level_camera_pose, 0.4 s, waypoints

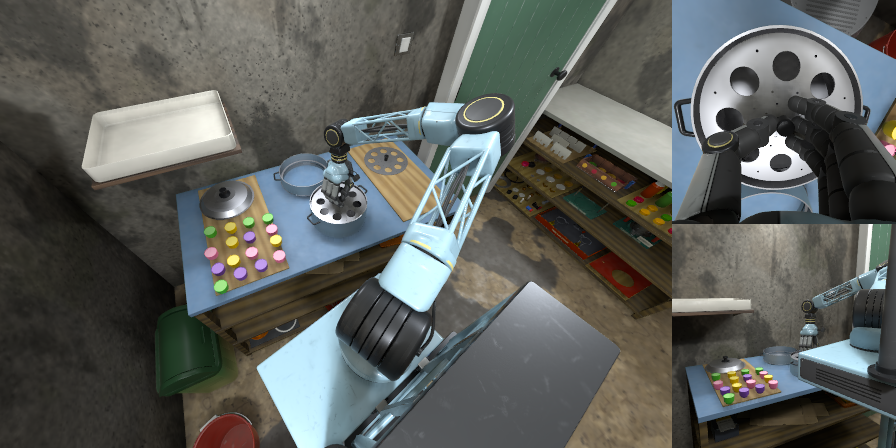R 14 808 749, 1 98 -20, -76 -12 -64, 15, tips 0 -19 175, 30 13 177, 0 19 179, -30 13 176. Camera 926, 0 80 60, 100 0 0
R503702437501598480424488436015t500500500i500500500m500500500r500500500

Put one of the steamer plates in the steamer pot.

R503706437502598480424488436000t500503499i500501500m500493497r500501500
